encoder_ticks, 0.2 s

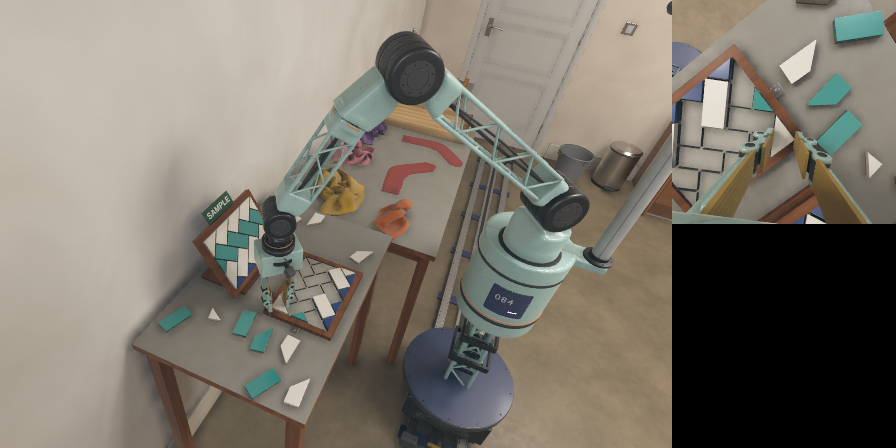R joints 57 51 100 0 29 -102, 469 -667 42, 0 0 -100, 71 -70 0, 40. Torso joints 227. Base. Camera 1214 -274 1084, -73 -23 -65, -38 92 10
2693,2626,3189,2048,2377,887,40,227,0,0,2048

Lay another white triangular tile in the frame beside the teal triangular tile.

2693,2626,3189,2048,2377,886,50,227,0,0,2048
